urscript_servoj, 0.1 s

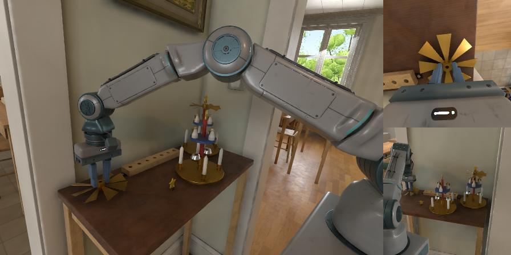R joints -24 59 13 63 -13 59 30, 631 338 41, 0 0 -100, -12 99 0, 25. Torso joints 537. Base. Camera 103 500 369, 69 -67 -27, -67 -73 9
servoj([-0.4250, 1.0296, 0.2212, 1.0944, -0.2208, 1.0377, 0.5288])
rq_move(197)
set_torso([0.537])
set_base([0.000, 0.000, 0.0000])

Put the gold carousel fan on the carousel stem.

servoj([-0.4285, 0.9327, 0.1911, 1.1031, -0.1708, 1.1209, 0.6643])
rq_move(255)
